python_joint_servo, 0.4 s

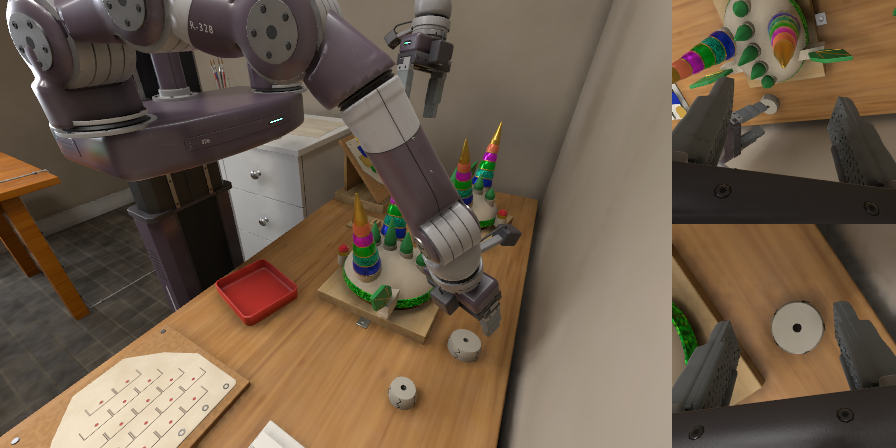R joints -14 78 11 58 57 26 77, 583 27 853, 19 43 -88, 91 -41 0, 70. L joints 16 -1 40 98 19 49 -57, 386 225 1125, 0 -26 -97, 45 86 -23, 70. Torso joints 833. Base. Camera 606 -400 1251, -48 71 -51, 84 54 -3
right.servo_j([-0.243, 1.357, 0.197, 1.005, 1.003, 0.460, 1.352])
right.gripper.move(0.070)
left.servo_j([0.283, -0.013, 0.698, 1.705, 0.339, 0.849, -0.988])
left.gripper.move(0.070)
torso.move(0.833)
base.move(0.000, 0.000, 0.000)

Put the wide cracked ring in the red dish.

right.servo_j([-0.242, 1.458, 0.155, 0.921, 0.979, 0.466, 1.384])
left.servo_j([0.285, -0.012, 0.697, 1.708, 0.342, 0.848, -1.090])
torso.move(0.837)
